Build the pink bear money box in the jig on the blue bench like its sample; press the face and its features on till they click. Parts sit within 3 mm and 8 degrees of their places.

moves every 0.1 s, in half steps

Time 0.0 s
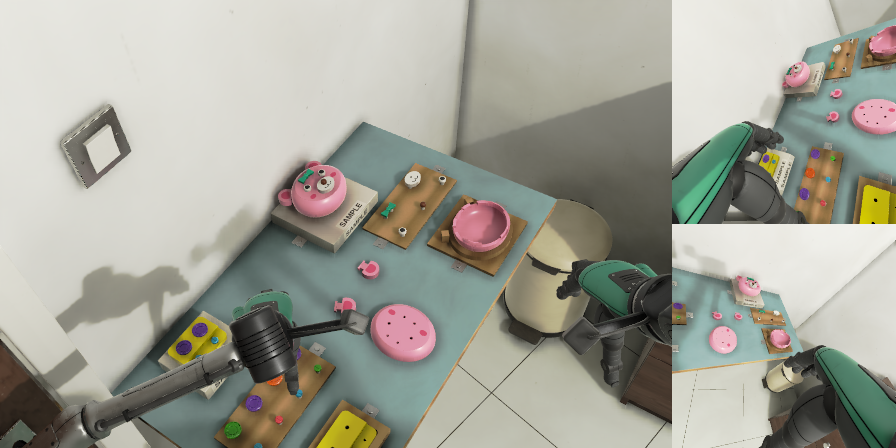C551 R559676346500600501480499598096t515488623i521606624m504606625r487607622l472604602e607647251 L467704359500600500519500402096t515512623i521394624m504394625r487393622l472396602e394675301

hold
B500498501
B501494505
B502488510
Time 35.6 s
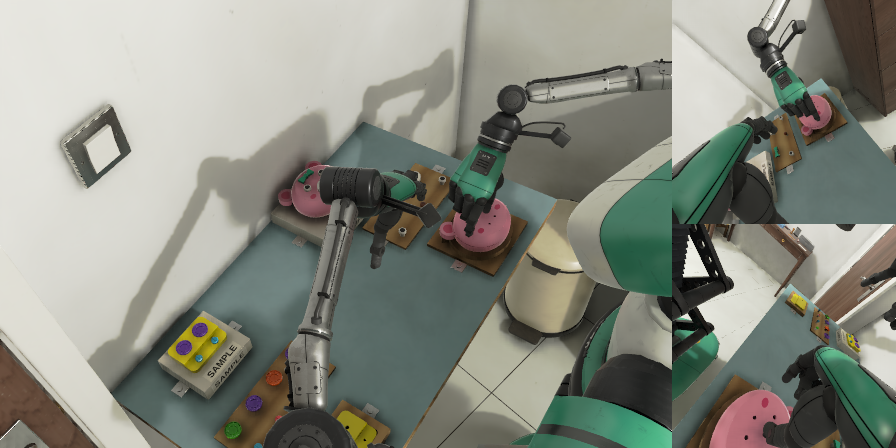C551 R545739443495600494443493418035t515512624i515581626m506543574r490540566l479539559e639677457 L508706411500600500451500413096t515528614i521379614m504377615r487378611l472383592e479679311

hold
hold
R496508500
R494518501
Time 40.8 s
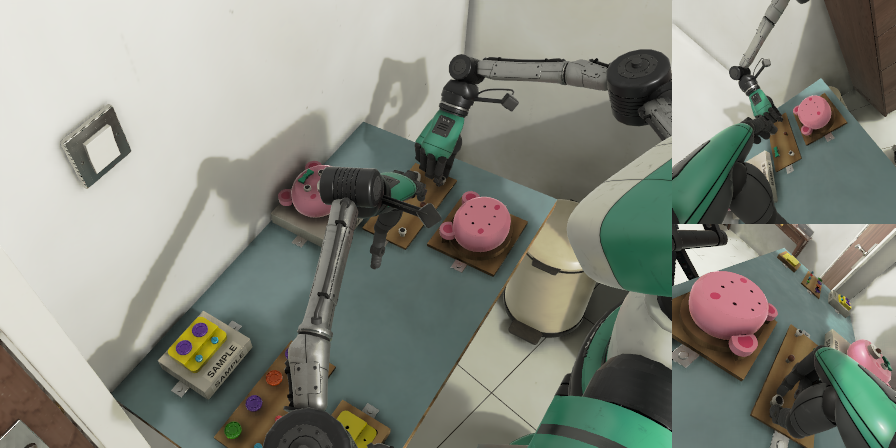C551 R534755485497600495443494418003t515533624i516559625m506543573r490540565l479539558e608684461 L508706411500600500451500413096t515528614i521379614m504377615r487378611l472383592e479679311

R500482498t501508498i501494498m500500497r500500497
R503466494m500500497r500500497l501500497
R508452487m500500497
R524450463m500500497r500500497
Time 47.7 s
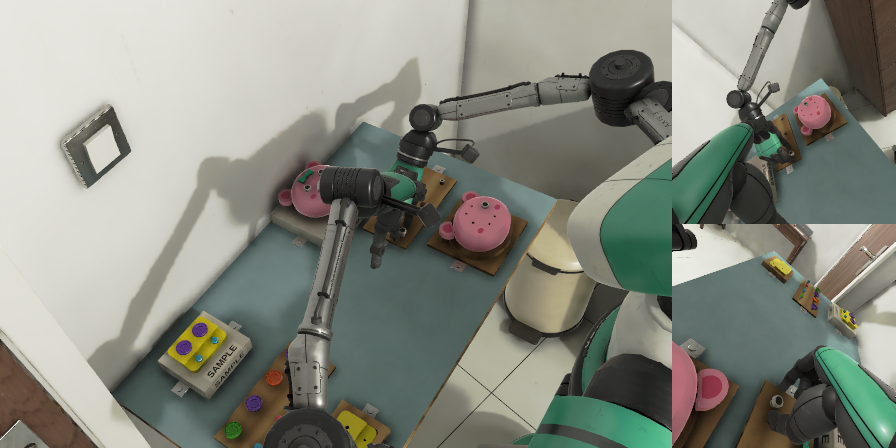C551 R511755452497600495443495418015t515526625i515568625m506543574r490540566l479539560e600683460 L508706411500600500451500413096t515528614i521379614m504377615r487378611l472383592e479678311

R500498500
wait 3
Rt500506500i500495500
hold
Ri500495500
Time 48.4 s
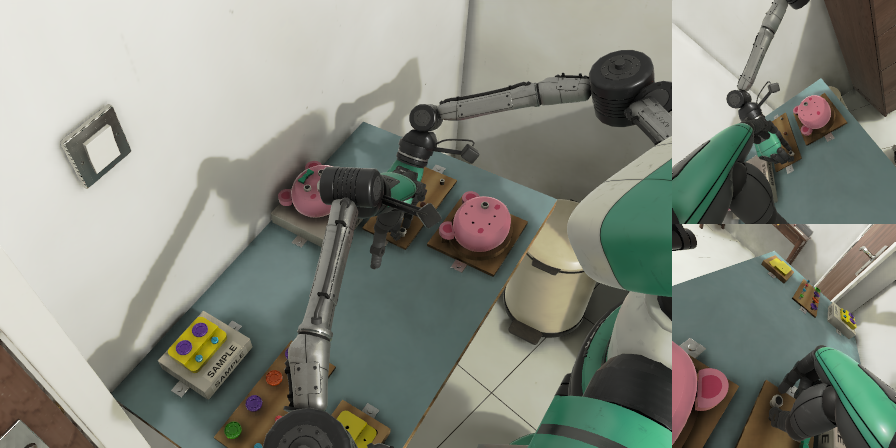C551 R511755452497600495443495418008t515531625i515564626m506543574r490540566l479539560e600683460 L508706411500600500451500413096t515528614i521379614m504377615r487378611l472383592e479678311

Rt500505500i500494500
Rt500505500
Rt500503500i501494500
Ri500498499
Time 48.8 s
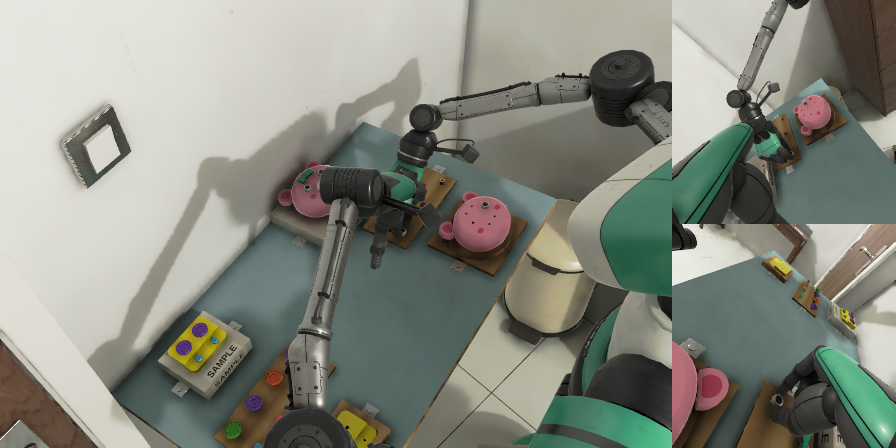C551 R511755452497600495443495418004t515533625i516560626m506543574r490540566l479539560e600683460 L508706411500600500451500413096t515528614i521379614m504377615r487378611l472383592e479678311

Rt501506498i501494498m500500499r500500499l500500499
Rt501509497i501492497m500500497r500500497l500500497
hold
R500496500m500500497r500500497
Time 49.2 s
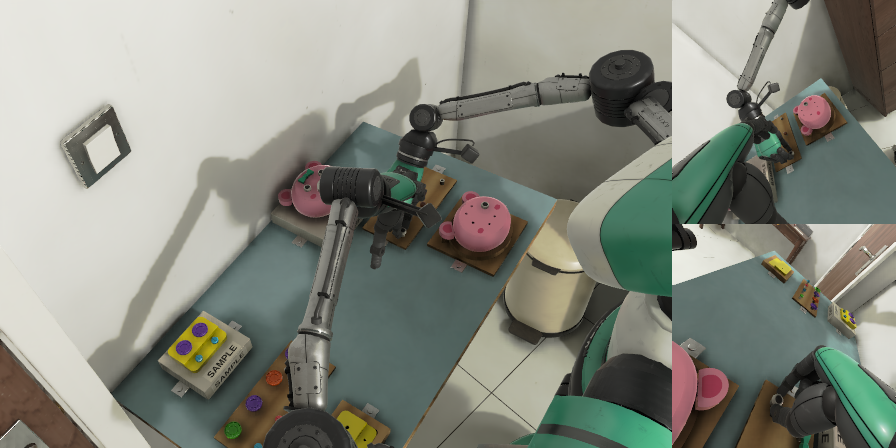C551 R511755452497600496443495418003t515534625i516559625m506543572r490540563l479539557e600683460 L508706411500600500451500413096t515528614i521379614m504377615r487378611l472383592e479678311

R500488498m500500497r500500497l501501498
R502474498m500500497l501501498
R508456499m500500497r500500497l500501498
R529446495
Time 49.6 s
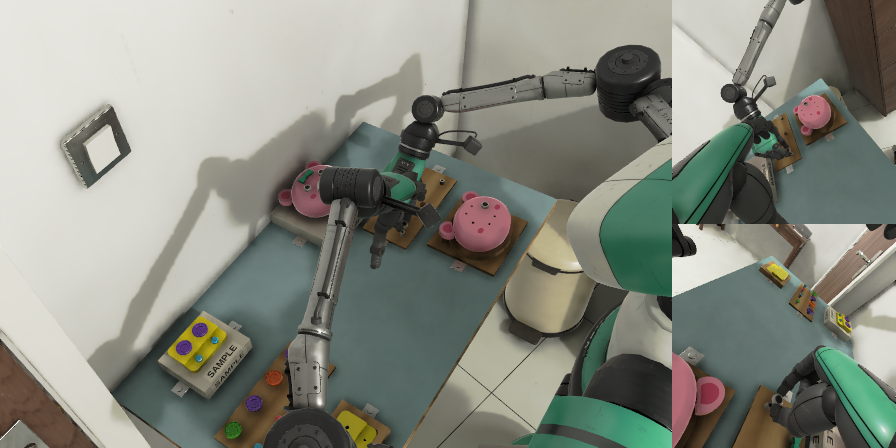C551 R512748452497600496443495418003t515534624i516559625m507544568r491540560l479540555e602681460 L508706411500600500451500413096t515528614i521379614m504377615r487378611l472383592e479678311

R561444491m500500497r500501498l500500498
R588452488e596474505
R602460485e605480498
R598474485m500501498r499501499l500501499e600492491
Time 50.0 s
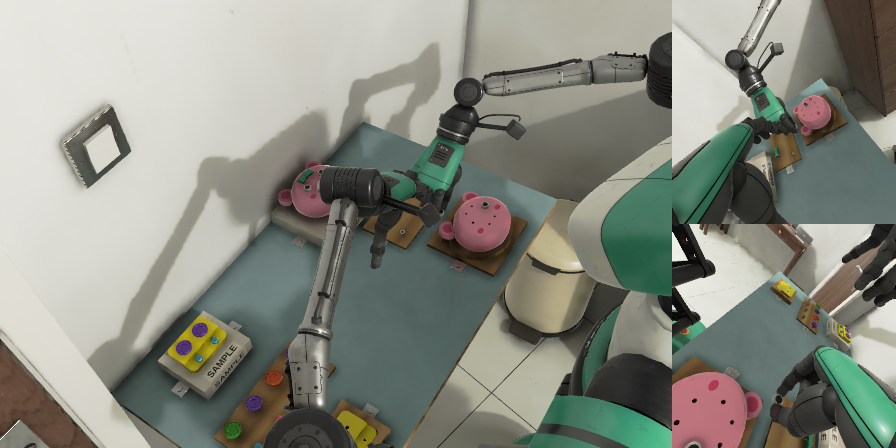C551 R531738449496600496443495418003t515534624i516559625m507544566r491541559l479540553e621676461 L508706411500600500451500413096t515528614i521379614m504377615r487378611l472383592e479678311

R590492486e588502486
R568508490
R541518495
R519520496
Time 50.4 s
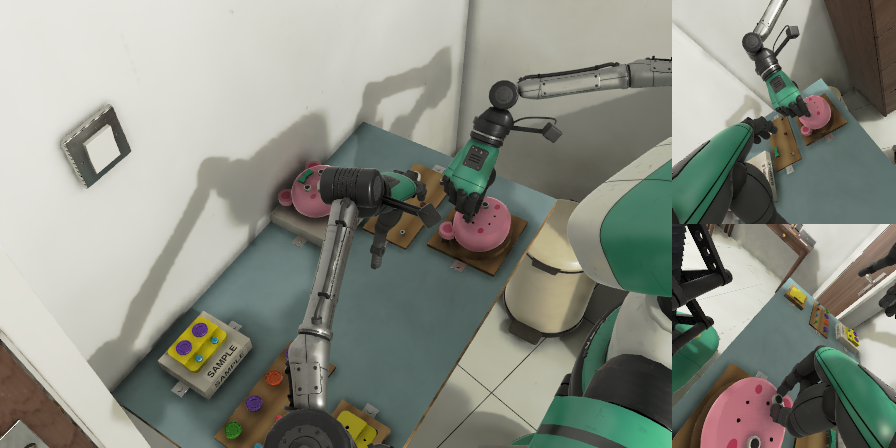C551 R543740447497600496443495418003t515534624i516559625m507545564r490541558l478541552e635677458 L508706411500600500451500413096t515528614i521379614m504377615r487378611l472383592e479679311

R506512499
hold
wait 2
R500500500
R500502500
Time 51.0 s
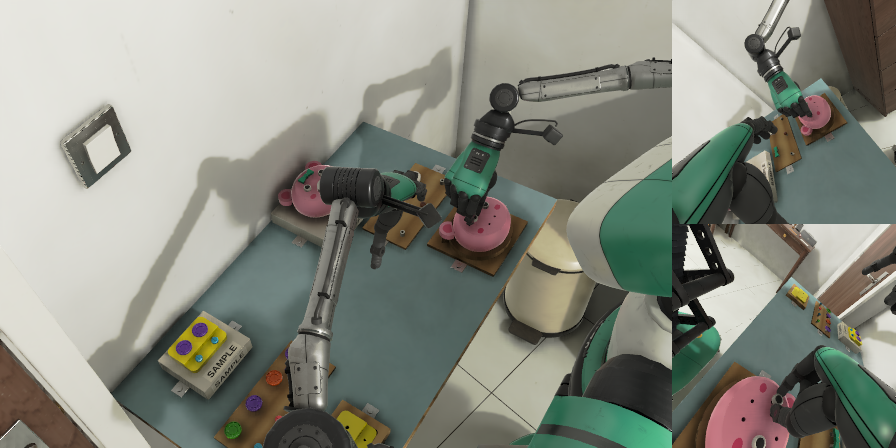C551 R544741447497600496443495418003t515534624i516559625m507545564r490541558l478541552e636677458 L508706411500600500451500413096t515528614i521379614m504377615r487378611l472383592e479679311

R500506498
R500508498
R500506500
hold
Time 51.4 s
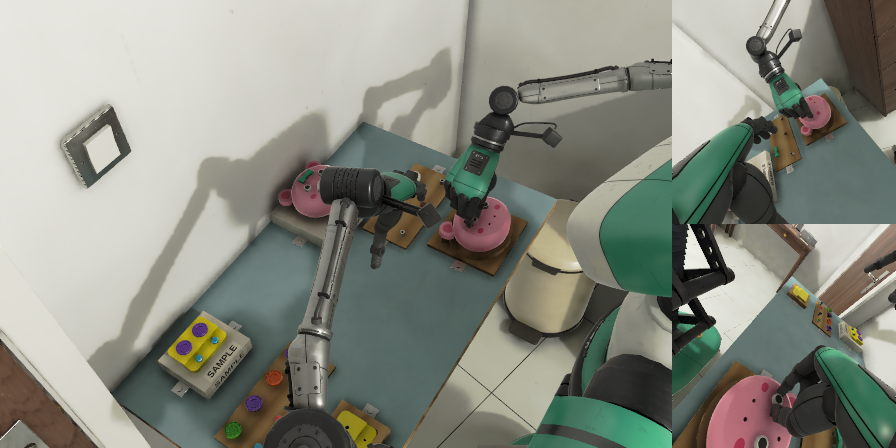C551 R544743447497600496443495418003t515534624i516559625m507545564r490541558l478541552e636677458 L508706411500600500451500413096t515528614i521379614m504377615r487378611l472383592e479679311

hold
Rt501506498i501494498r500501499
Rt500502500i500498500r500501500
Rt500499500i500501500r500499500
Rt500498500i500501500r500499500
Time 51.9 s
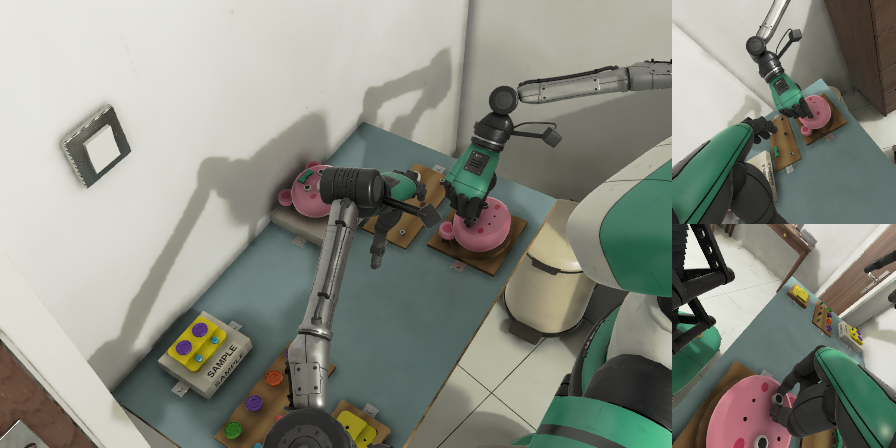C551 R544743447497600496443495418004t515534624i515560626m507545564r490542558l478541552e635677458 L508706411500600500451500413096t515528614i521379614m504377615r487378611l472383592e479679311

Rt500497500i500501499
Rt500497500i500502500
Rt500493500i500506499m500500502r500500501l500499501
Rt500491500i500507500m500498504r500498503l500500503
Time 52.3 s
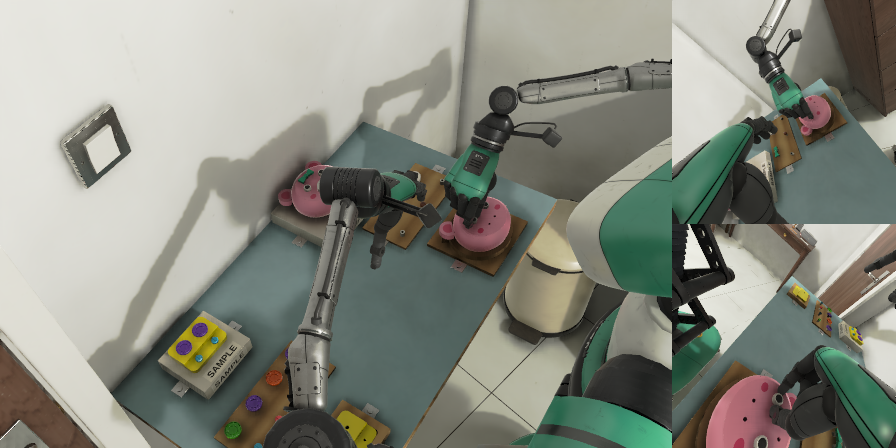C551 R544743447497600496443495418007t515532624i516563625m507545564r490541558l478541553e635677458 L508706411500600500451500413096t515528614i521379614m504377615r487378611l472383592e479679311

Rt500490500m500499503r500499506l500498505
Ri500502500m500498505
R500498500t500494501m499500506l500500502
R500484498m500500503r500500502l501500502
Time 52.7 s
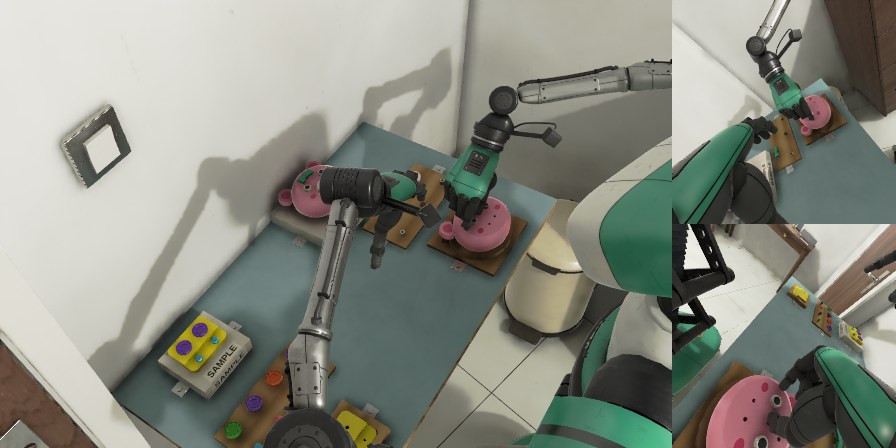C551 R544743447497600496443495418017t515523624i516568625m507543571r490540563l478539557e635677458 L508706411500600500451500413096t515528614i521379614m504377615r487378611l472383592e479679311

R497472494i499500500m500500502r500500502
R488476481498502502500t500503500m500501502
R481488470t500505500m500500502r500501501l500500501
R487504476498500502500
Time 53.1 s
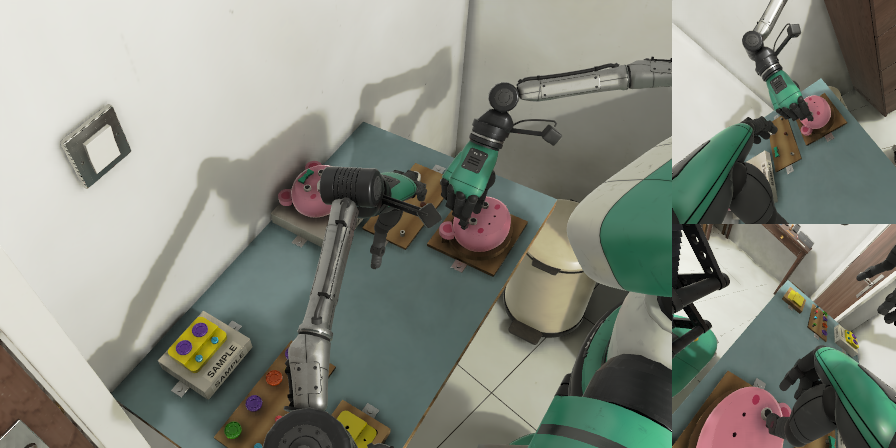C551 R541738443496600495442494419018t515523625i515568625m506543573r490540565l479539559e635677458 L508706411500600500451500413096t515528614i521379614m504377615r487378611l472383592e479679311

R495516491m500500501r500500501
R502520500
R504518502
R504522502
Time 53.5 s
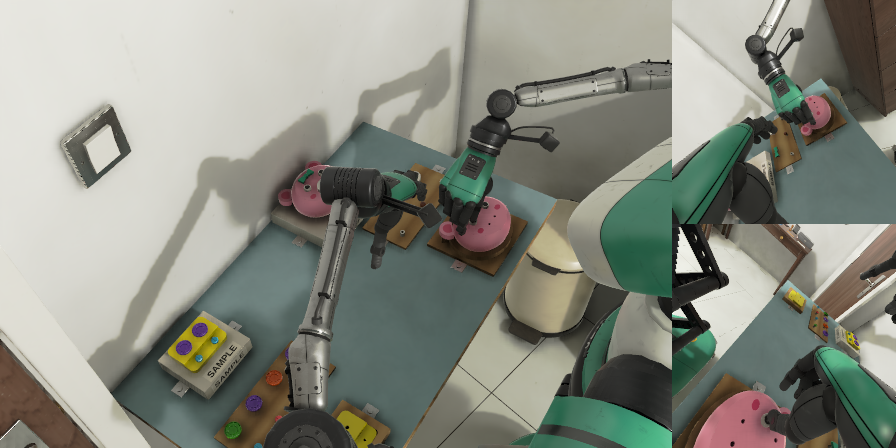C551 R541741443496600495443493418014t515527624i515568625m507543574r490540566l478539559e634677458 L508706411500600500451500413096t515528614i521379614m504377615r487378611l472383592e479679311

R502526504
R502526502
hold
Rt499496501
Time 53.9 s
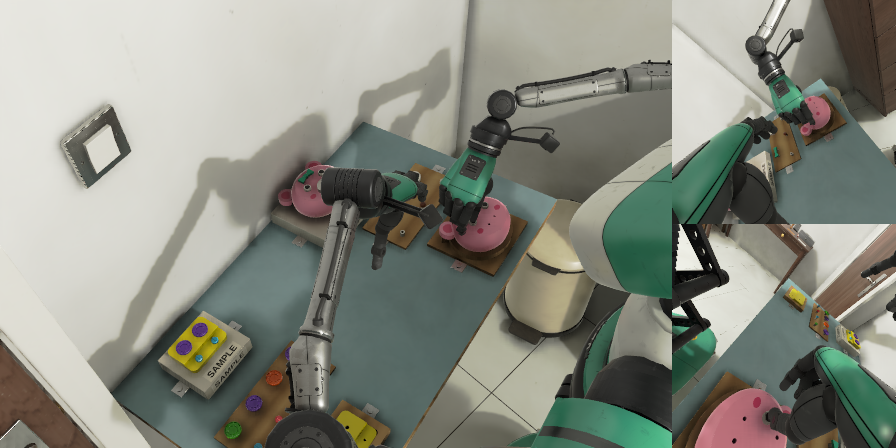C551 R541741443496600496442494419012t516528623i515568625m507543574r490540566l478539559e634677458 L508706410500600500451500413096t515528614i521379614m504377615r487378611l472383592e479679311

hold
Rt499495501
Rt499494502
hold
Rt498490502i500502500
R500502504t498483502i500508500
R495474506t498478501i500510500
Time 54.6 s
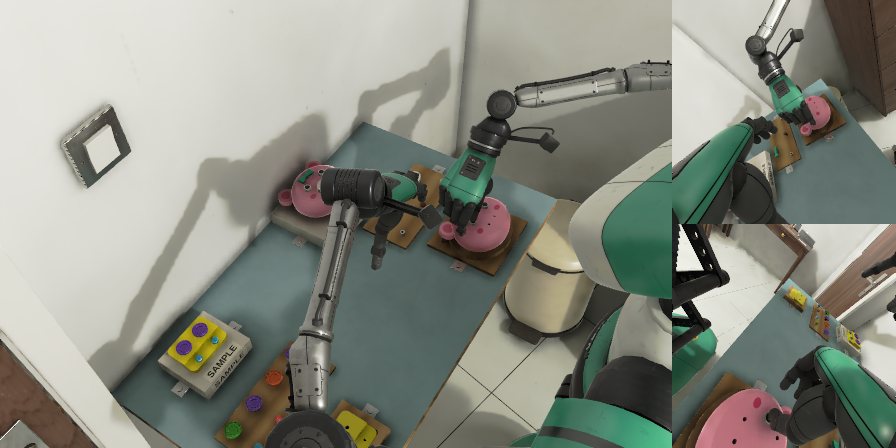C551 R541741443496600495443494418017t514525624i515571625m507543574r490540566l478539559e634678458 L508706410500600500451500413096t515528614i521379614m504377615r487378611l472383592e479679311

R465470526t500480501e465486508
R426488550500500500500t501497499
R400514563t501505500
R394534566502498498500
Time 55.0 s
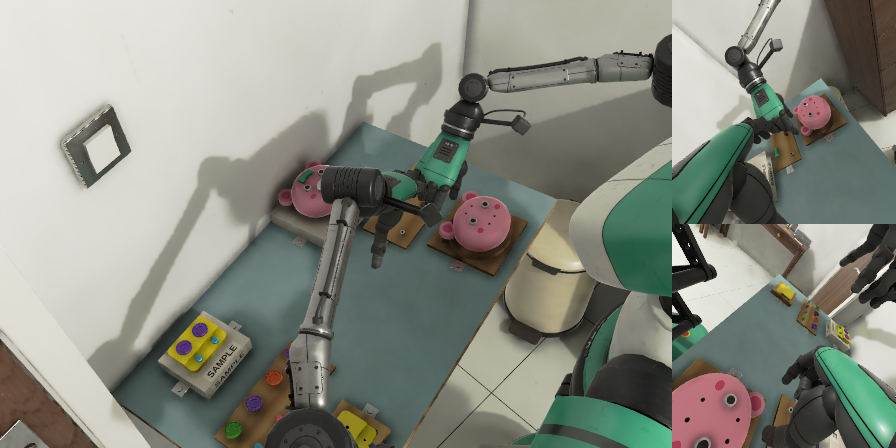C551 R528738452497600494443494418035t515510625i515579625m506543574r490540566l478539559e620676461 L508706411500600500451500413096t515528614i521379614m504377615r487378611l472383592e479678311

R398538565t500504500e380516494
R409536558504500500500t500502500e385518485
R430526546e406518481
R450518533
